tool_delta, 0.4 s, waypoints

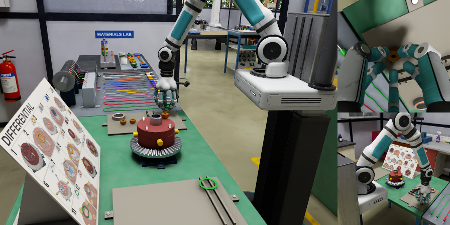R -2 466 1252, 0 100 0, -90 0 -44, 34, tips 0 -25 146, 24 -8 146, 15 20 147, -15 20 146, -24 -7 146. Base. Camera 513, 1 37 93, 100 -2 0

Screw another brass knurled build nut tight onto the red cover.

R500500522500500500499t500501500i500500500m500500500r500500500l500500500 B500500500
